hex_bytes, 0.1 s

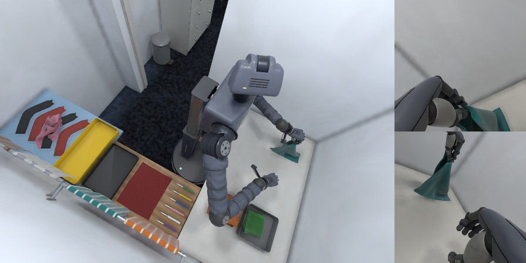R 601 1133 152, 25 97 8, 92 -26 29, 42, tips 15 18 124, 21 75 125, 4 75 125, -12 76 122, -28 78 109. L 813 1059 385, 43 89 -13, -86 45 25, 0, tips 15 -40 125, 21 -55 127, 2 -52 126, -13 -47 122, -28 -49 109. Base. Camera 2085, 11 92 38, 99 -12 0

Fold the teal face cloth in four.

8008008008008008008FF80080080080080080080080080080080080080080080085F80777381D82480DFFF800800800800800800800800800800800800800800800800800800
